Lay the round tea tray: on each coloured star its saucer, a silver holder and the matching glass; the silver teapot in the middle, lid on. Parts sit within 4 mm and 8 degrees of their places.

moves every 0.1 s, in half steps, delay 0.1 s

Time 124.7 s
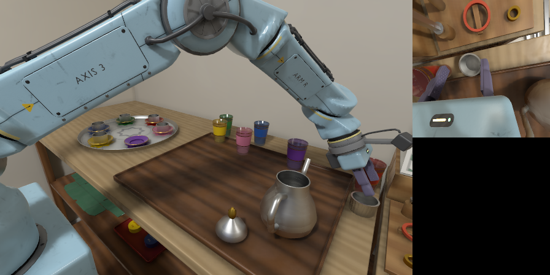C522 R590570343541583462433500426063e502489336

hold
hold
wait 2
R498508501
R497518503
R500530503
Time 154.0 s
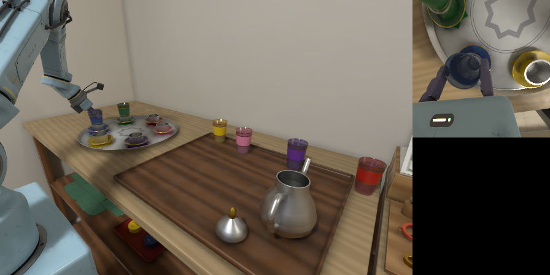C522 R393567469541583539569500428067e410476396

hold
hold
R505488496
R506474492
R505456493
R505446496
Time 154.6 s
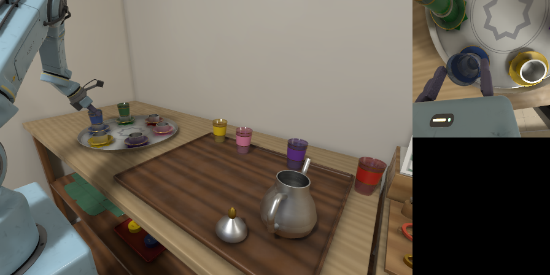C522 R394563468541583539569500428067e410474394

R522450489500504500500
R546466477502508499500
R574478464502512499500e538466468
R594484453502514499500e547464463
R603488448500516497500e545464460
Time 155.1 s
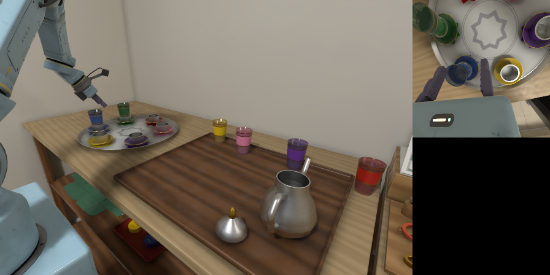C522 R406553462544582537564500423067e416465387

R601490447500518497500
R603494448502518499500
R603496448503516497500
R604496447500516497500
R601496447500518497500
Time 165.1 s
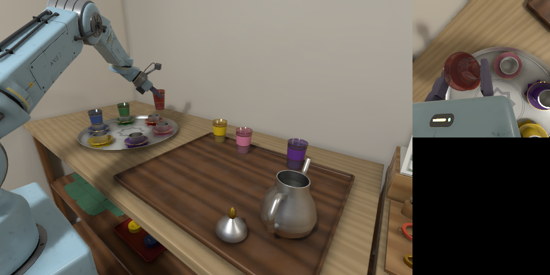C522 R454551489568570522531500405053e426484401

R457534536500494500500
R480528517501496502500
R495514504
R498506501
hold
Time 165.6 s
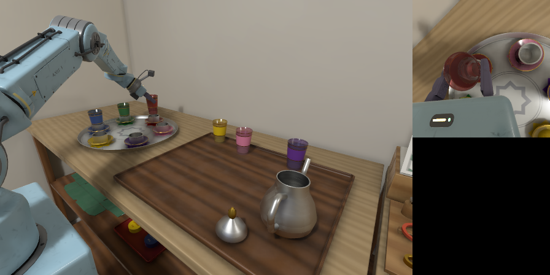C522 R446558496567570525535500407053e420495407

hold
hold
R503510500
R504522502
R503534500
R500540500e505520509
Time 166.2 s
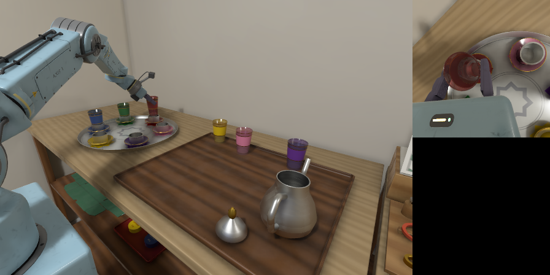C522 R447560496567570525535500406053e421496407

R498536501e505520509
R500524500e504514507
R500510500
hold
hold
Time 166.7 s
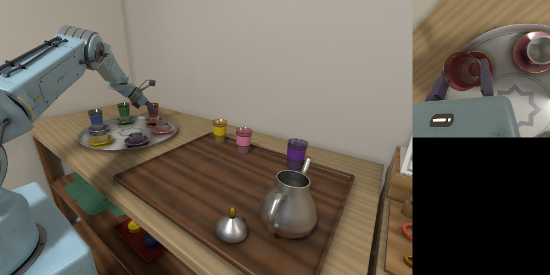C522 R446568497567570525535500406053e421500409

hold
R502500499500500500514
hold
hold
hold
hold
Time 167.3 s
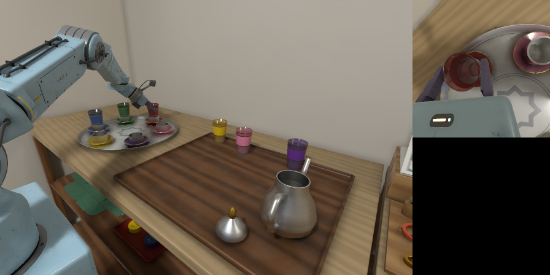C522 R447568496567570526535500407067e422500409

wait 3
R502488496
R502474490
R504454492
R503444497
R512444490
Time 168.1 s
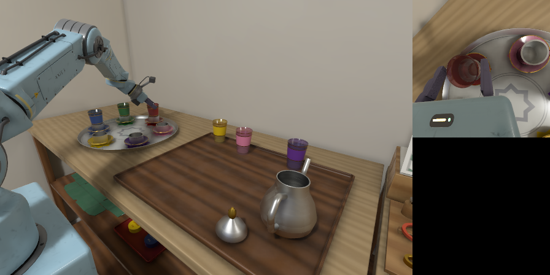C522 R447562495567570526536500407067e422496407

R528454477498500501500
R552466459498500504500
R570478447498500504500
R578486437498502507500
R580492436498500507500e562452453
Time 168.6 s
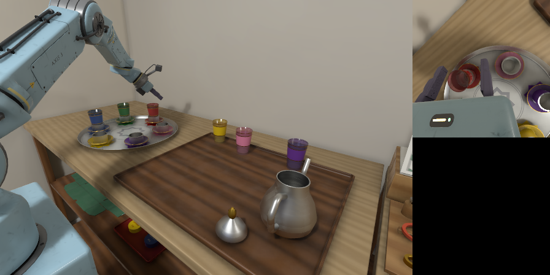C522 R458551487565571525536500407067e429482399

R581494435497500505500
R583496434497500505500
R580498436498500507500
R582500436498502507500
R582502436498502507500
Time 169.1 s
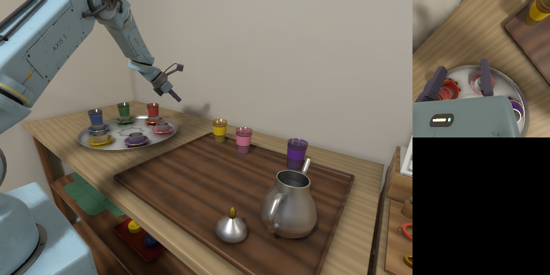C522 R480550469561576523536500407067e444471386

R580504436498500507500
R581504435497500505500e550484453
R581506435497500505500e551488455
R581508438499500506500e547492456
R578510437499500506500e543496458
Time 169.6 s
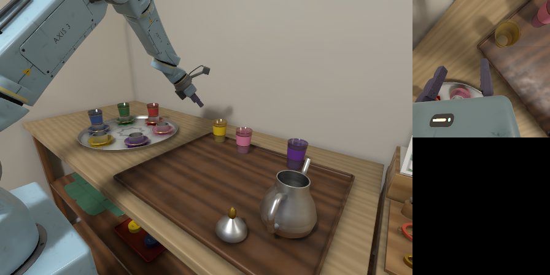C522 R503551451557580521535500406067e457466374

R573518441497500505500e543502464
R564524449497500505500
R544526466
R523524481
R508514494
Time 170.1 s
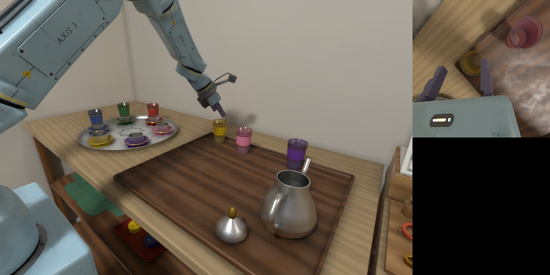C522 R521556437553582520535500406067e468467365

hold
R500500500
hold
hold
R500510500
R501522502
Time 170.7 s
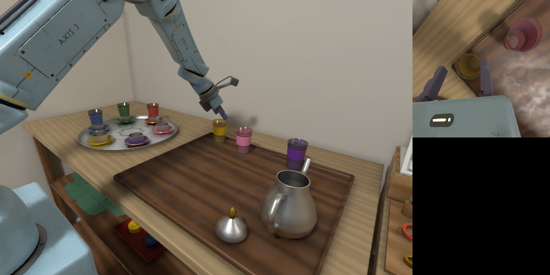C522 R522558436553582520535500406067e469467365

R501536504
R498544504
R497540505
R498528504
hold
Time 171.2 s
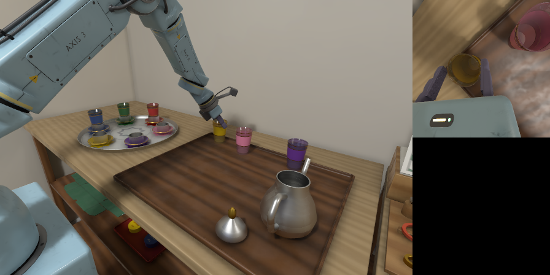C522 R522567437553582520535500407067e470472370

R498504501
hold
R500500500500500500460
R500500500500500500460
R500500500500500500460
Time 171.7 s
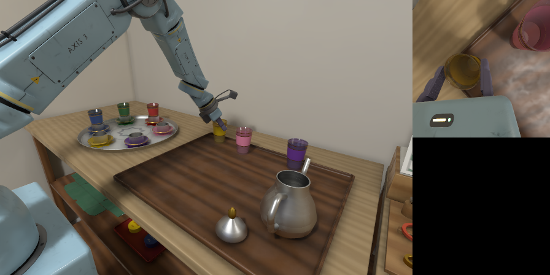C522 R522569437553582520535500406062e470473371

R500500500500500500460
R500500500500500500490
R500500500500500500490
R500500500500500500490
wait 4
R500484500
R497468500
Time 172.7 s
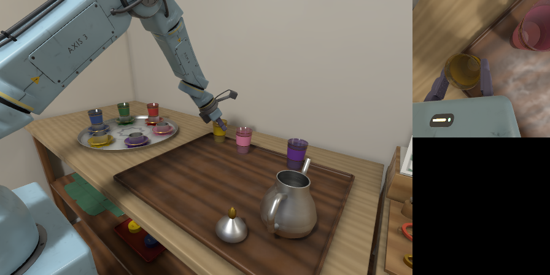C522 R522568437553582520535500406055e470473371

R486456499
R470454499500498500500
R439460502500496500500
R410468502500496500500
R395476502500496500500
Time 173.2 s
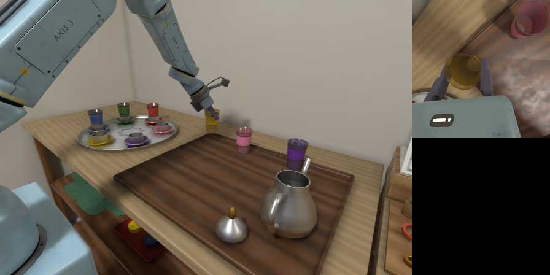C522 R509557437553582521538500407055e461463367

R391484500500496500500e451466494
R389488501498494501500e452472496
R389490501498494501500e449474498
R386492501500494500500
R388492500500496500500
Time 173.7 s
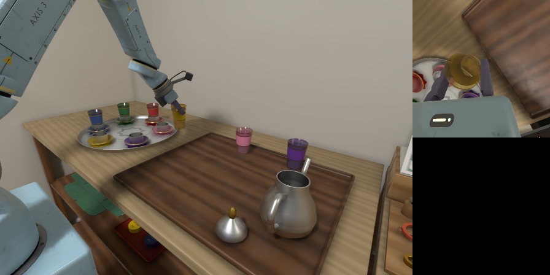C522 R481553437551582524542500409055e450456366

R391494500500496500500
R388496503500494500500
R388496503500494500500
R389496501500494500500
R391498500501494502500
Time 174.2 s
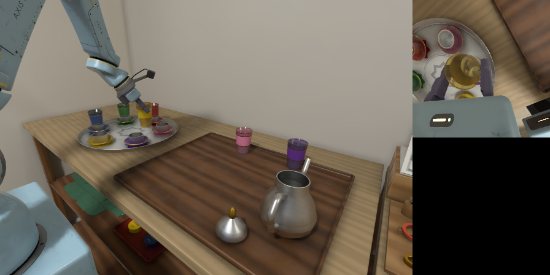C522 R450552438550582526547500412055e435452367

R389500501500496503500
R389502501498496501500
R390506503500494500500
R396512501500494500500
R408520502500494500500
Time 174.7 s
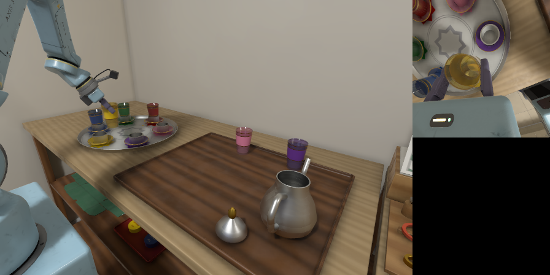C522 R420553438548583529551500414055e423452371

R439524502
R469526500e491518523
R492516499
hold
R500500500
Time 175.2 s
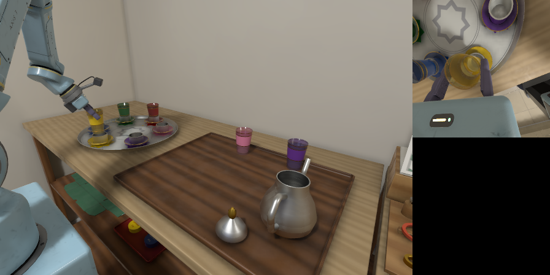C522 R408558438548582530553500415055e417456377

hold
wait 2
R502502499
R503506497
R502510496
R500512497
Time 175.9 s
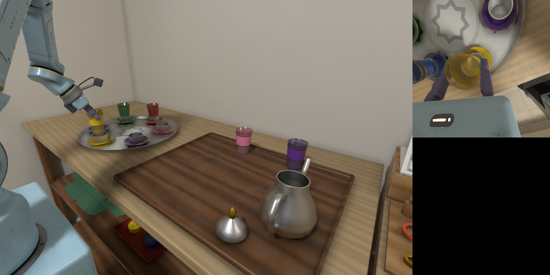C522 R408559437548583530553500415055e417457377

R502524499
R503538500
R500536500
R499524498
R499510498
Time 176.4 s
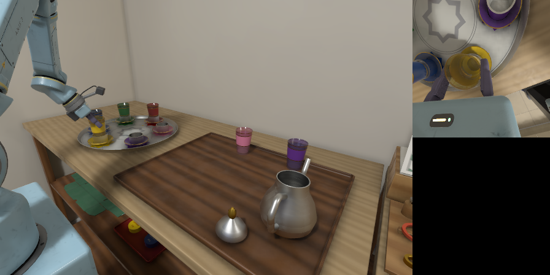C522 R409566437548583530553500415055e416460382

hold
hold
R500500500500500500513
hold
hold
